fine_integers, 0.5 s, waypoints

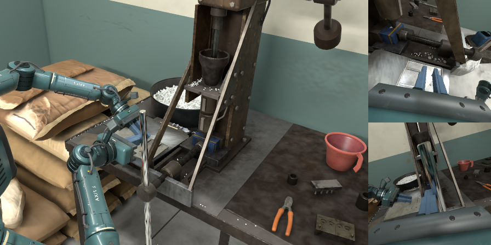R 500 90 247, 90 41 -15, 42 -91 -1, 0. L 592 297 111, 43 -69 -58, -85 -53 0, 16. Base. Camera 194 -725 800, 42 76 -49, 89 -45 6
50008,9043,24700,-21385,-4603,-18357,0,59248,29748,11097,21498,-11910,11104,1604,0,0,0

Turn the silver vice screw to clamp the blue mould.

56656,-2158,26790,-21369,-4614,-18363,0,59257,29749,11082,21504,-11911,11099,1604,13,8,0
